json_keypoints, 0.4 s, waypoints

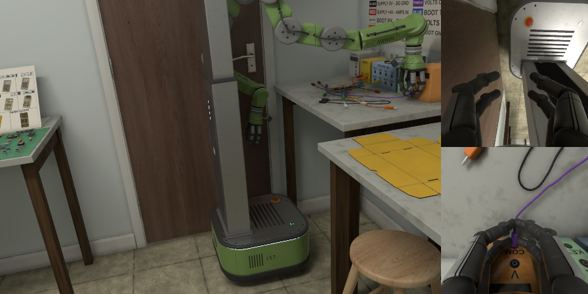R 588 -336 888, -1 0 -100, -3 100 0, 0, tips 18 -3 146, 18 6 146, -18 10 145, -18 -11 145. L 53 192 600, -24 0 -97, 0 -100 0, 50, tips 18 33 146, 18 -33 146, -18 -33 146, -18 33 146. Base. Camera -405 -1715 1305, 14 93 -35, 98 -19 -10
{"right": {"points": [588.8, -337.0, 1007.6, 588.6, -346.4, 887.5, 587.9, -326.4, 887.6], "thumb": [18.3, -2.9, 146.1], "index": [18.4, 6.1, 146.5], "middle": [-18.4, 10.3, 145.3], "ring": [-18.4, -10.9, 145.2]}, "left": {"points": [82.6, 191.6, 716.4, 53.3, 156.7, 600.0, 53.3, 226.7, 600.1], "thumb": [18.4, 33.1, 146.4], "index": [18.4, -32.9, 146.4], "middle": [-18.4, -32.9, 146.4], "ring": [-18.4, 32.9, 146.4]}, "base": [0.0, 0.0, 0.000]}

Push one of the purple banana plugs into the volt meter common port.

{"right": {"points": [590.1, -336.3, 1007.6, 590.5, -347.0, 887.6, 589.9, -326.6, 887.6], "thumb": [18.2, 24.9, 127.1], "index": [18.4, -34.5, 116.3], "middle": [-18.4, -28.6, 119.0], "ring": [-18.4, 27.4, 119.8]}, "left": {"points": [84.7, 191.9, 716.3, 55.5, 156.7, 599.9, 55.5, 227.0, 599.9], "thumb": [18.4, 32.9, 146.3], "index": [18.4, -32.6, 146.9], "middle": [-18.4, -32.6, 146.9], "ring": [-18.4, 32.6, 146.9]}, "base": [0.2, 0.0, 0.001]}
